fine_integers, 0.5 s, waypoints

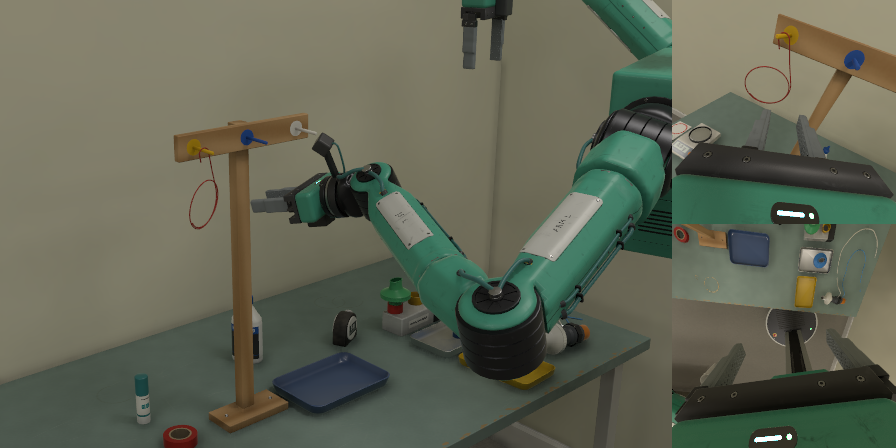R 424 12 670, 0 0 -100, 0 -100 0, 110. L 620 414 470, 98 4 -21, 6 -99 9, 36. Camera -249 1615 924, 50 -81 -32, -85 -52 1
42444,1212,66958,31397,-9,-33,11000,62029,41415,47003,24171,1703,19470,3556

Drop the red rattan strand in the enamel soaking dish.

42451,1217,66949,31404,-9,-26,11000,67671,40045,44946,20709,3166,23660,3556
